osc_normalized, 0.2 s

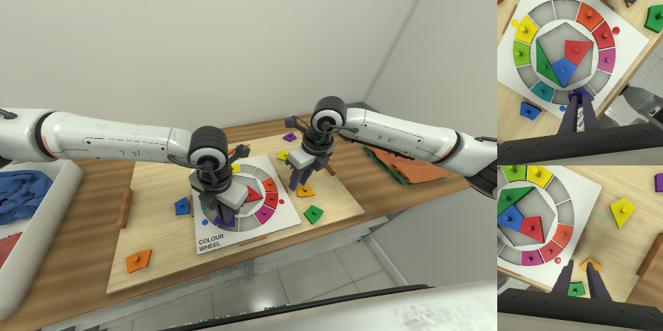R 443 -215 76, 4 2 -100, 40 -91 0, 32. L 364 26 74, 0 0 -100, -63 -77 0, 12. Base. Camera 148 -12 522, 66 -9 -74, -14 -99 0

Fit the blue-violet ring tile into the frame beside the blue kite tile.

[0.000, -0.172, -0.025, -0.009, 0.049, -0.260, 0.50, -0.026, -0.040, -0.073, 0.007, -0.001, -0.068, 1.00, 0.000, 0.000, 0.000]
